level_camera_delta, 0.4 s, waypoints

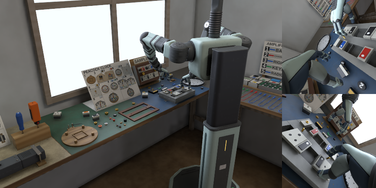R 330 726 1791, -1 100 1, -66 -2 75, 53, tips 12 6 104, 20 71 105, 6 72 105, -8 35 49. L 171 699 1868, 0 100 0, -84 0 -54, 70, tips 12 2 104, 20 -80 105, 5 -80 105, -8 -34 56. Base. Camera 800, -1 40 92, 100 2 0

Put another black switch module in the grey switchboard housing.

R559462560499522500501t500500500i500501500m500500500r500498507 L508502505500513500501t500500500i500500500m500500500r500500500 B500500500
